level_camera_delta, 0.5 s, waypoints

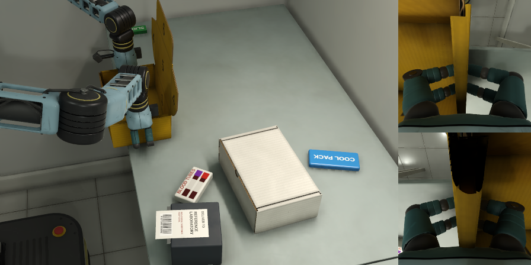R -169 1000 1043, 0 100 3, -23 -3 97, 3, tips 19 -10 107, 19 9 106, -19 9 106, -19 -10 107. L -225 982 1276, 1 100 -4, -24 4 97, 4, tips 19 9 105, 19 -11 107, -19 -11 107, -19 8 105. Base. Camera 1003, -1 68 73, 100 1 0

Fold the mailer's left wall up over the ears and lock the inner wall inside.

R499508499500499500497t500509493i500487490m500488490r500514488 L501521500500500501498t500500502i500502498m500502498r500498501 B500500500
